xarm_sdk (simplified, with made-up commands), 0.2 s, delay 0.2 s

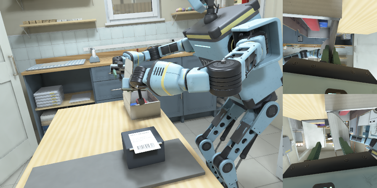R 594 -150 970, -1 97 -23, -98 -5 -18, 59. L 575 61 942, 12 -88 -46, 98 4 18, 9. Base. Camera 678 1002 1220, -15 -94 -31, -98 19 -9
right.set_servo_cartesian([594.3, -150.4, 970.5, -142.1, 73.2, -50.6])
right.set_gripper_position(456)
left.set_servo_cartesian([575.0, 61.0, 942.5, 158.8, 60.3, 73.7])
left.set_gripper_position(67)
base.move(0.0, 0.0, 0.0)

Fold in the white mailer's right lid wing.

right.set_servo_cartesian([582.6, -104.0, 968.1, -142.6, 73.2, -50.8])
right.set_gripper_position(462)
left.set_servo_cartesian([576.5, 60.7, 942.3, 158.5, 60.8, 74.3])
left.set_gripper_position(32)
base.move(0.0, 0.2, 0.0)
